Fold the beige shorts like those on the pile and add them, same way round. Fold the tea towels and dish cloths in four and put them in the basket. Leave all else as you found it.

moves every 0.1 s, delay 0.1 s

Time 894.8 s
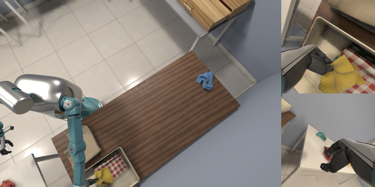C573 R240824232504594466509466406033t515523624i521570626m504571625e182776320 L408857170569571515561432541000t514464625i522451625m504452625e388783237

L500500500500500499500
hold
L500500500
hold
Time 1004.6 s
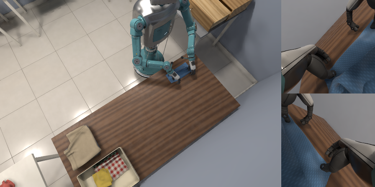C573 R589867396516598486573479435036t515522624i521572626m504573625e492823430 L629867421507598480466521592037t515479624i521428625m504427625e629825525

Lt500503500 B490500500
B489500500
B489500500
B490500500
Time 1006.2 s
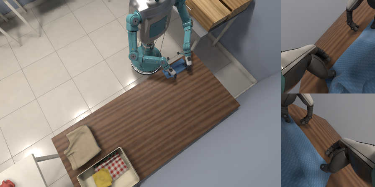C573 R581867408516598486573479435037t515521624i521572626m504573625e483823443 L620867433507598480466521592036t515478624i521428625m504427625e621825537

Lt500505501 B497500500
Lt500504501 B497500500
hold
hold
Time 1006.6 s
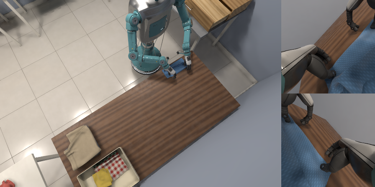C573 R580867410516598486573479435036t515521624i521572626m504573625e482823444 L620867434507598480466521592036t515479624i521428625m504427625e620825539

B498500500
B489500500
B477500501
Rt500496501 B470500501
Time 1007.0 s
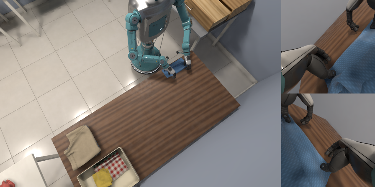C573 R579867412516598486573479435035t515522624i521572626m504573625e481823445 L618867436506598480466521592036t515478624i521428625m504427625e619825540

Rt500495501 B474500500
hold
Rt500497500
hold
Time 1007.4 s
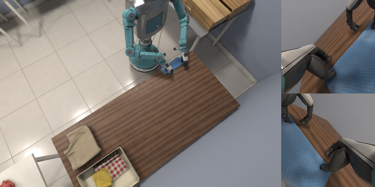C573 R573867420516598486573478436038t515519625i521572626m504573625e475823454 L613867444507598480466521592038t515481625i521428625m504427625e613825548

Rt500500499 Lt501500500
Rt500501500
Rt500502500 Lt500498500
hold
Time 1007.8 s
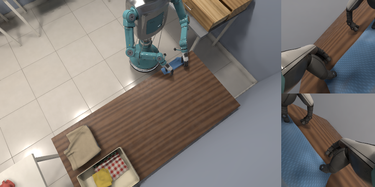C573 R574867419516598486573479435040t515518625i521572626m504573625e476823453 L613867444506598480466521592040t515482625i521428625m504427625e613825548

Rt500503500 Lt500497500
hold
Rt500503500 Lt500497500
R500501499500500500500 L500501499500500500500
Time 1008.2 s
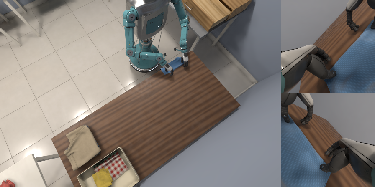C573 R574867419516598486573479435037t515520625i521572626m504573625e476823453 L613867444506598480466521592037t515480625i521428625m504427625e613825548

Rt499502500 Lt500498499
hold
L501500500
hold
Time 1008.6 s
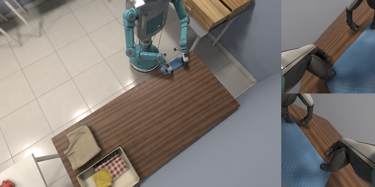C573 R573867419515598486573479435035t515522625i521572626m504573625e476823453 L613867444506598481466520592035t515478624i521428625m504427625e613825548

Lt500501500
hold
Rt500499499 Lt500501501
hold
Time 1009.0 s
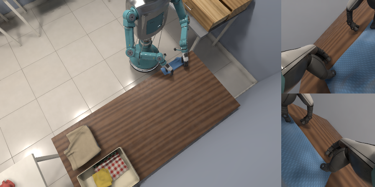C573 R573867419516598486573479435035t515522625i521572626m504573625e476823453 L613867444506598480466521592036t515478624i521428625m504427625e613825548

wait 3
R499500502 L498501502
R498501504t500499501 L496502505
R497502506 L495503508
R496502506 L495504508t500501500
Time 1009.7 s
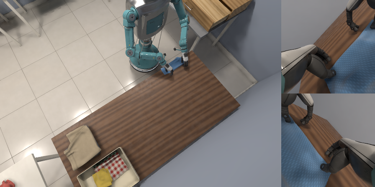C573 R573867420516598486573479435036t515522624i521572626m504573625e475823453 L612867444507598480466521592035t515478625i521428625m504427625e613826549

R496503506 L495504508t500503500
R496503505 L495503508t500504500
R496503506t500496501 L495503509t500505500
R496502506 L495503508t500506500
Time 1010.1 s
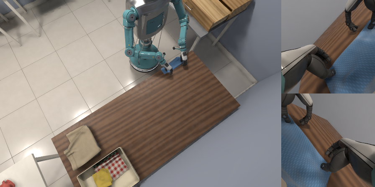C573 R572867422516598486573479435034t515524624i521572626m504573625e473824454 L610867448507598480466521592033t515475624i521428625m504427625e613827552

R495503506t501495501 L495503508
R495503505t501495501 L495503508t501506501
Rt501494501 L497503506
R499503502 Lt501506501
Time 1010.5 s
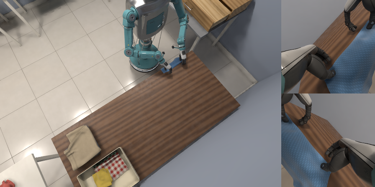C573 R570867424516598486573479435034t515524624i521572626m504573625e471824455 L608867450506598480466521592035t515477623i521428625m504427625e612828554

Rt500494500
Rt500494500 Lt501506501
Rt500494500
hold
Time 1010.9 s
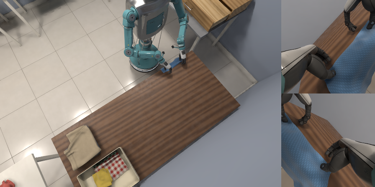C573 R570867425516598486573479435036t515522624i521572626m504573625e471824455 L608867451506598480466521592036t515478624i521428625m504427625e612828555

Rt501494501
Lt501506502
hold
R499503500
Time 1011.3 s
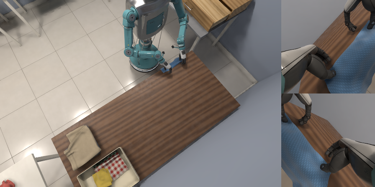C573 R570867425516598486573479435037t515521624i521572626m504573625e471824455 L608867451506598480466521592036t515478624i521428625m504427625e612828555

hold
R501503497 L501504498
R504503494 L504504495t500506500
R506503491t500497500 L507504492
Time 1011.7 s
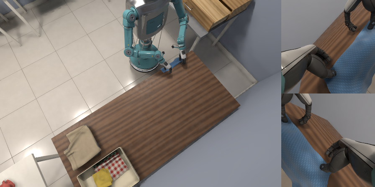C573 R570867424516598486573479435038t516520625i521572626m504573625e471824455 L608867451506598480466521592037t515479625i521428625m504427625e612828554

R507503489t499500500 L508504490
R507503488t499502500 L508504489t500500499
R507503488t499503500 L508504489t500498500
R507503489t499504500 L508503489t500496500
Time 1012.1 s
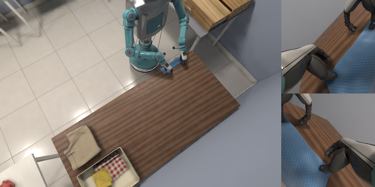C573 R573867421515598486574479435041t516516625i521572626m504573625e475823454 L610867447506598481466520592042t515485625i521428625m504427625e613827551

R507502489t499504500 L508502490t500496500
R505502491t499504500 L506502492t500495500
hold
L501502499t499497500
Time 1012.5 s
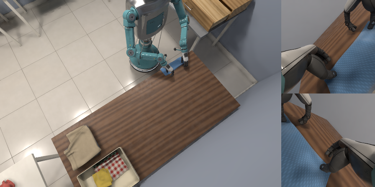C573 R575867417515598486573479435037t515520625i521572626m504573625e478822453 L613867443506598481466520592039t516481625i521428625m504427625e613825548

Rt500502499 Lt499497500
hold
B501500500
B510500500
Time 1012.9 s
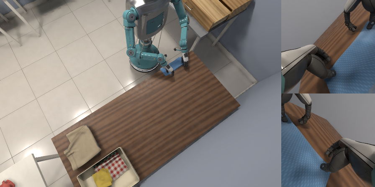C573 R575867417515598486573479435035t515523624i521572626m504573625e478822453 L613867443506598480466521592035t515478625i521428625m504427625e613826547

Rt500499500 Lt500500499 B524500500
Lt500501499 B537499500
Lt500501500 B540499500
Lt500502500 B533499500
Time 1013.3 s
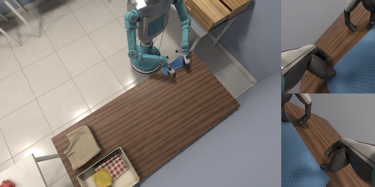C573 R580867409516598486573479435035t515522624i521572626m504573625e483822446 L618867436507598480466521592035t515477624i521428625m504427625e618826540

Rt500499501 B517500500
hold
Lt501501501
hold
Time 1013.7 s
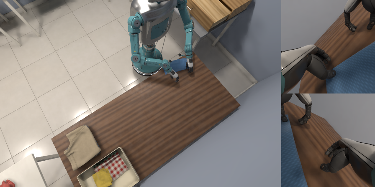C573 R586867401516598486573479435036t515522624i521572626m504573625e488822438 L624867428506598481466520592036t515478624i521428625m504427625e623825532

hold
hold
R500500500 L500500500
hold
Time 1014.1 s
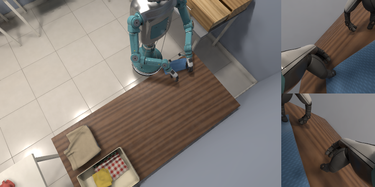C573 R585867402516598486573479435036t515521625i521572626m504573625e488822438 L623867429506598480466521592036t515478625i521428625m504427625e623825533

hold
hold
R499492502
R498484505
R494483510500499500500
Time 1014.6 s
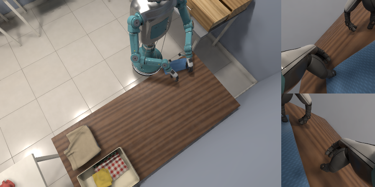C573 R585867402516598486573479435036t515521625i521572626m504573625e487822438 L623867429506598480466521592036t515479625i521428625m504427625e623825533

R491489516
R488494524 Lt500501499
R486497529
R486502527
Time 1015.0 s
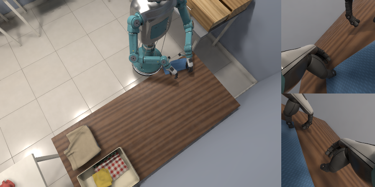C573 R582860409516598486574479436036t515521625i521572626m504573625e483823439 L623867428506598480466521592036t515479625i521428625m504427625e623825533

R489507522 Lt500501500
R493513514
R496515508 Lt500500501
R498511503
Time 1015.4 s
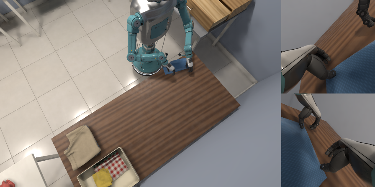C573 R577863418516598486574479436036t515521625i521572626m504573625e478826443 L623867429506598480466521592037t515479624i521428625m504427625e623825533

hold
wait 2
R500500500 L500501500
R500501500 L500502500t500499500
R500502500 L500503500
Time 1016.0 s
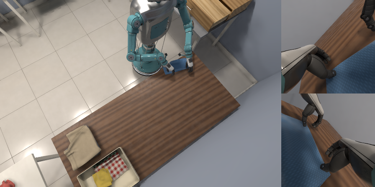C573 R576866419516598486574479436036t515521625i521572626m504573625e477827444 L623867428506598480466521592037t515479625i521428625m504427625e623825533

R500503500
R500503500 L500503500
R500503500
Lt500500499
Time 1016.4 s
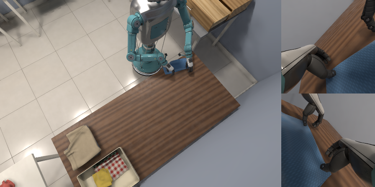C573 R576867419516598486574479436036t515521625i521572626m504573625e477827444 L623867428506598480466521592036t515478625i521428625m504427625e623825533

hold
L501503500t500501500
hold
Rt501499500 Lt501501500
Rt501499499 Lt501501500
R501502499 L500503500
L500503500t501502501
R500502500
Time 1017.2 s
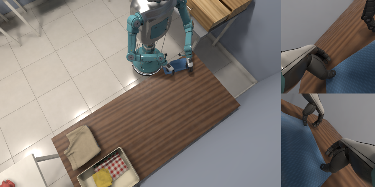C573 R576867419516598486574479436036t515521624i521572626m504573625e477827444 L623867428506598480466521592036t515478624i521428625m504427625e623826533

R500502500
hold
Rt501499501
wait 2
R502502497 L501504500
R504502492 L501504499
R506502488 L502503498t501502501
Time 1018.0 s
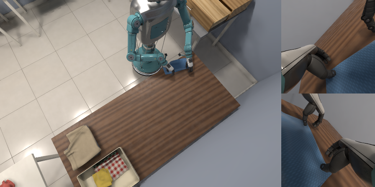C573 R576867419516598486574479436036t515522624i521572626m504573625e477827444 L623867428506598480466521592036t515478624i521428625m504427625e623825533

R507502487 L502503497
R506503487 L502504497
R506503486 L502504498
R506502486 L503504498
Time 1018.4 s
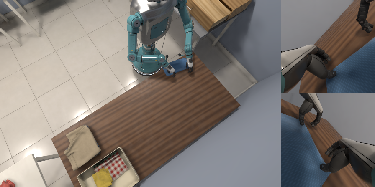C573 R579867414516598486574479436037t516521624i521572626m504573625e480826443 L624867427506598480466521592038t515480625i521428625m504427625e623825532

R507503487 L503503497t500499500
R507503487 L503503497
R506503487t499500501 L502503498t500499499
R506502486 L502503498t500499499
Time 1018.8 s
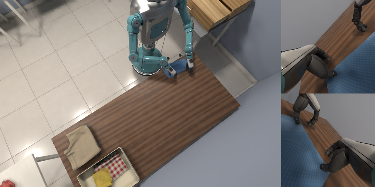C573 R582867409516598487574479436037t516521624i521572626m504573625e483825441 L625867427506598481466520592038t516480625i521428625m504427625e623825531

R506503486 L502503497t500499499
R506503487t498500500 L502503497
R506503487 L502503497t499499500
R506503486 L502503497
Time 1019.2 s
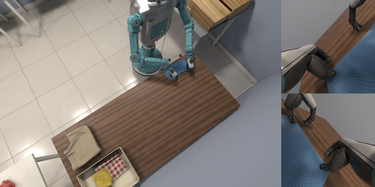C573 R584867404516598487574479436037t516521625i521572626m504573625e487823439 L625867426506598481466521592036t516479624i521428625m504427625e623824530

R506503486 L502503497
R505503489t499500499
Lt500501501
hold
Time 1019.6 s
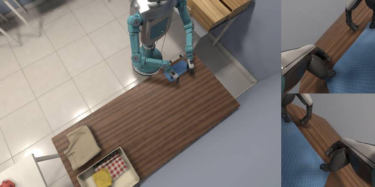C573 R587867399516598487574479436037t515521625i521572626m504573625e490822438 L626867425506598480466521592035t515478624i521428625m504427625e622824529

hold
hold
R500489501500498500500t500493500i500506500m500506500 L502490501
R501477503500495500500t500486500i500512500m500511500 L503477503500500499500t500502500
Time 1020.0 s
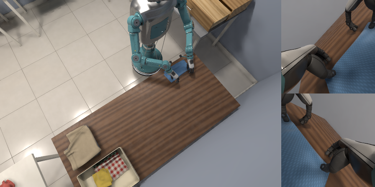C573 R587867399516598487574479436036t515521624i521572626m504573625e490822438 L626867425506598481466520592035t515478624i521428625m504427625e622824529

R502475505500490500500t500486500i500512500m500512500 L504469506499499499500t500501500
R502483508501485501500t501492500 L505471511499498499500
R503489510501482502500 L508476516499498499500
R504492511501482503500 L510479519498498499500
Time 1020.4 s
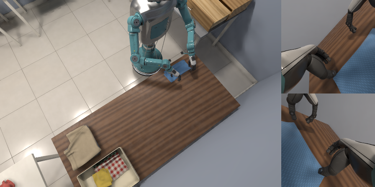C573 R587858401517598490584480449062t515508624i521585626m504585625e488817433 L628855428508598479465522591037t515479625i521428625m504427625e626823531

R504493512501482503500 L511482522498497499500
R505494513501482503500 L512484523499497500500
R505496513501482503500 L513485525499497500500
R506497514502481502500 L513485526499497499500
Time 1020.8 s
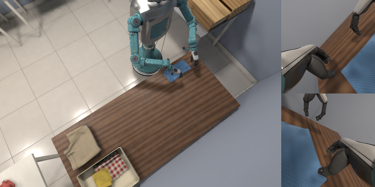C573 R589855407514599494595485473063t515508624i521585626m504585625e488812429 L633847438510597477461525589037t515479625i521428625m504427625e631822540

R506497514502481502500 L513486527499497499500e513494525
R506498514501482503500 L512485525498497499500e513493525
R506500514500482503500 L510485525498497499500
R506501514500482503500 L509484525497497499500
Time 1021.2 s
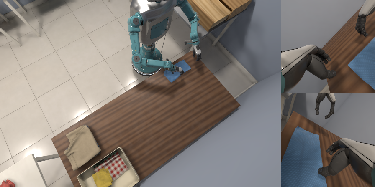C573 R592854413511599499599489500063t515508624i521585626m504585625e491808426 L638841449513596475458528586037t515479625i521428625m504427625e636820550

R505502514500482503500 L508484525496496498500
R505504514500482503500 L508484524496495497500
R505507515499481503500 L507484525496495497500
R506508514499482503500 L507483525496496498500
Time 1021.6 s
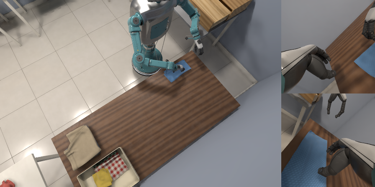C573 R594856419507600501596493526063t515508624i521585626m504585625e498806426 L641834459517594470454534582037t515479625i521428625m504427625e638818561

R505509515499482503500 L506484526496496498500
R505509514499482503500 L505485525496495498500
R504509512500485502500 L504488521497496498500
R504507509500490501500 L503491515498497498500
